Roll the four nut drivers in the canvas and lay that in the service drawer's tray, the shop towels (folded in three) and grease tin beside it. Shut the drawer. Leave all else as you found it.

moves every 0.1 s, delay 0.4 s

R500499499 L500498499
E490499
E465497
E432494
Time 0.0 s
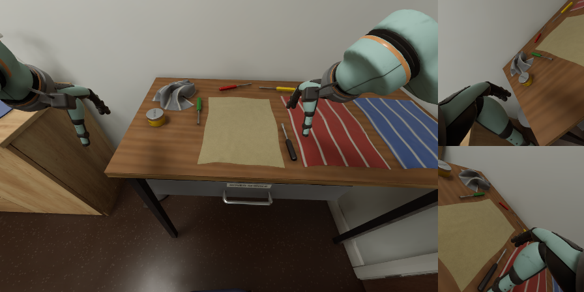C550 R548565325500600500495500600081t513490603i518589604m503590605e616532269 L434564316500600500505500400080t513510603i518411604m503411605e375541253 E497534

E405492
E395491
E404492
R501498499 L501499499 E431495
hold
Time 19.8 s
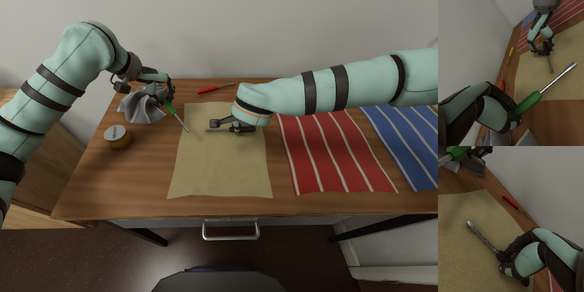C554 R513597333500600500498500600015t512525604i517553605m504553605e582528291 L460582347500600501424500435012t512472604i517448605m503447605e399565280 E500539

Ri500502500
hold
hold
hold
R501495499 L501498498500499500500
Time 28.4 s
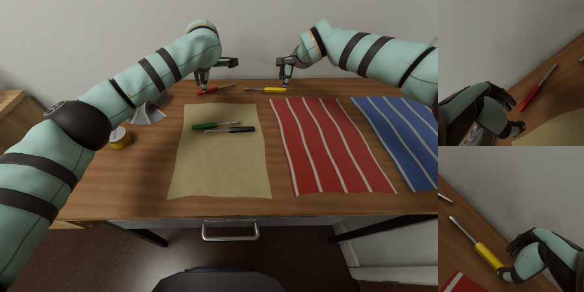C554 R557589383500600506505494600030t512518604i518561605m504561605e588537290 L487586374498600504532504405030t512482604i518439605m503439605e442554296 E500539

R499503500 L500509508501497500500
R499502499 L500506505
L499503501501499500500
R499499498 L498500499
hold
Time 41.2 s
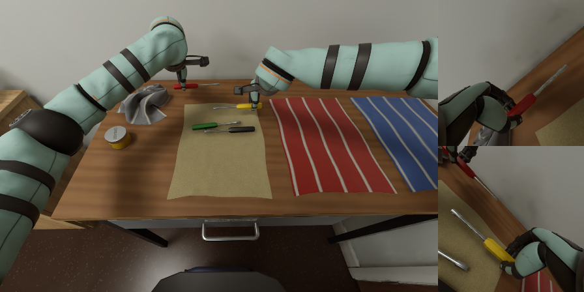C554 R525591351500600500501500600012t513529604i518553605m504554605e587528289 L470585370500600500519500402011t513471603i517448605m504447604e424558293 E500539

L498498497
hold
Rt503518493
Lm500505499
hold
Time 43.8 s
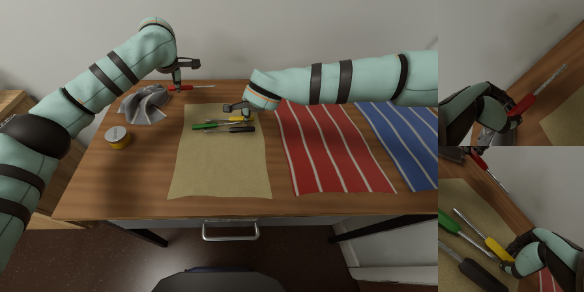C554 R521598345500600500503500600012t514529604i518553605m504554605e585530290 L467585368500600500516500401011t513471603i517448605m504447605e420558292 E500539

hold
hold
Rt501513495i499492497m500497499
Rt500505498i500497499m500499499
Rt500499500i500501500m500501500
Rt500499500i500501500m500501500
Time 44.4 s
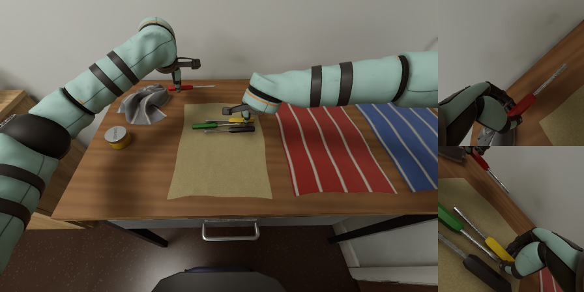C554 R521598344500600500503500600012t514529604i518553605m504554605e586530290 L467585368500600500516500401011t513471603i517448605m504447605e420558292 E500539

Rt500498500i500502500m500502500
Rm500502500
hold
Rm501500500
Rm500499500
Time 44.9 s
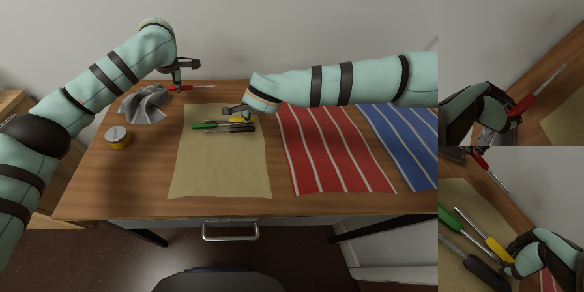C554 R521598344500600500503500600016t513527604i518555605m503555605e586530290 L467585368500600500516500401011t513471603i517448605m504447605e420558292 E500539

hold
hold
hold
R500496500 L501498497500501499500
R500492500t500499500i500501500m500501500 L502498496
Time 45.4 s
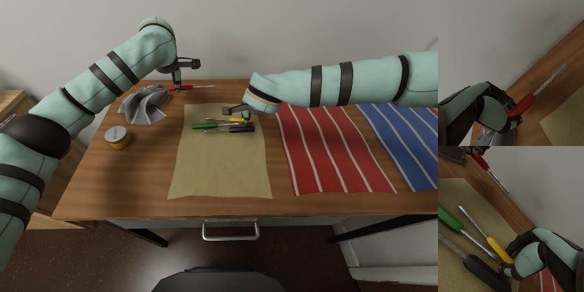C554 R521598344500600500503500600017t513526604i518556605m504556605e586530290 L467585368500600500516500401011t513471603i517448605m504447605e420558292 E500539

R501488500t500497500 L502499495500501500500
R501485500t500496500m500502500 L502499493500502500500
R501484500 L502499492500502500500
R502483500t500497501i500501500m500502500 L503500491500502500500
R505483500m500501500 L506500491500502500500
R508483499t500497500i500502500m500502500 L508500490500502500500
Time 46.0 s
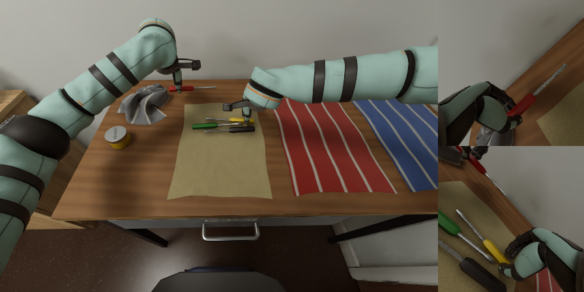C554 R522594344500600500503500600020t513524604i518557605m503557605e586528289 L468585366500600500513500401011t513471603i517448605m504447605e419559292 E500539

R515483498t500498500 L511500489500503500500
R520483498t500497500i500503500m500502500 L513500488500503500500
R524482498 L515501487499503500500
R527482498t500497500i500503500m500502500 L516501487499503500500t501483493i501511496
R529482498499501500500m500502500 L516501488500503500500
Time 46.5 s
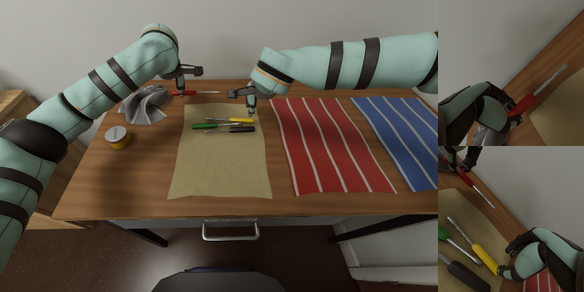C554 R526585344500600500503500600026t513520604i518558605m503559605e590523286 L472586362500600501509500400011t513471603i517448605m504447605e418561291 E500539

R530482498t500497500i500502500m500503500 L515501488500503500500
R529483498t500498500 L512502489500503500500
R527483497t500497500i500502500m500503500 L510502490
R526483496500501500500t500498500i500502500 L507502491
R526483496t500497500i500503500m500502500 L506503492500501500500
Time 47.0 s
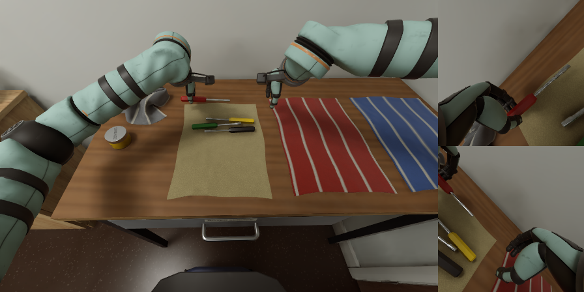C554 R542575344500600500504500600034t513516604i518562605m503563605e601519278 L481588355500600500503500400011t513471603i519448604m504447605e420562292 E500539

R528482496500502499500 L505504492
R529482495t500498500i500503500m500502500 L504505493500501499500
R527483495500501500500t500498500 L504504494
R523485495500501500500m500502500 L504504494
R518489496 L502503495
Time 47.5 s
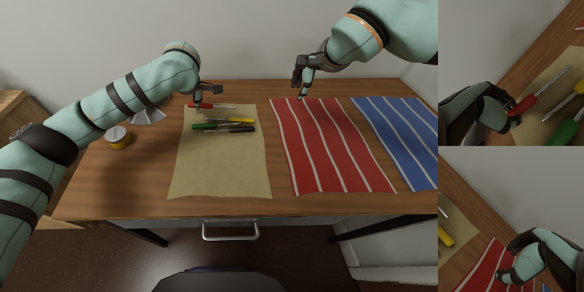C554 R556568343500600500505500600040t513513604i518565605m503565605e610517268 L484590351500600500501500400011t513471603i519448604m504446605e421564291 E500539

R511492497500501500500 L500501497
R505495498
hold
hold
hold
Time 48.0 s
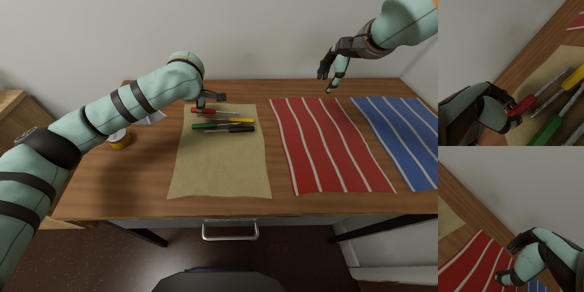C554 R568561341500600500507500600043t513511604i518567605m503567605e616516261 L486593349501600500500500400011t513471603i519448604m504446605e421566291 E500539

Lt503482494i498510497m500506498
hold
R498498499
hold
hold
hold
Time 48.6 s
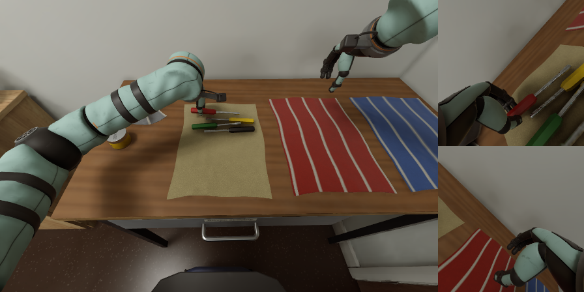C554 R568561341500600500507500600043t513511604i518567605m503568605e616516260 L486593349501600500500500400011t513471604i518447605m504447605e421566291 E500539

L499500499
L498502499
L498505499
L499506500
L499505500t501483493i500512496
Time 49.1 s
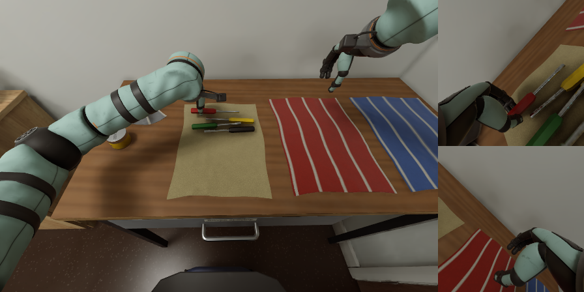C554 R568561341500600500507500600043t513511604i518567605m503568605e616516261 L486593349501600500500500400011t514471604i517447605m504447605e421566291 E500539

L499504499
L499503498500499500500
L499501497
L499500495500499500500
L499500495
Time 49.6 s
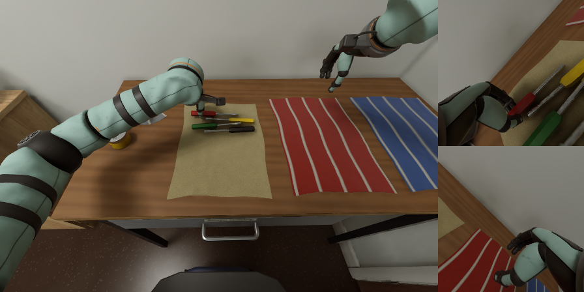C554 R568561341500600500507500600043t513511604i518567605m503568605e616516260 L485597350501600500500500400011t514471604i517447605m504447605e421568290 E500539

L499499496500499500500
L500498496
L500498497
hold
Lt500483492
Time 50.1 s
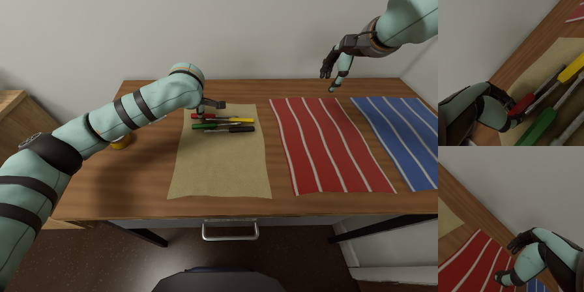C554 R568561341500600500507500600043t513511604i518567605m503568605e616516261 L485598348500600500502500400011t514471604i518447605m504447605e420569290 E500539

Lt500487494i500509497m500504498
Lt500495498i500503499m500501499
L499498500t501501500i500499500m500499500
Lt501501500i500498500m500498500
Lt500502500i500498500m500498500
Li500498500m500498500
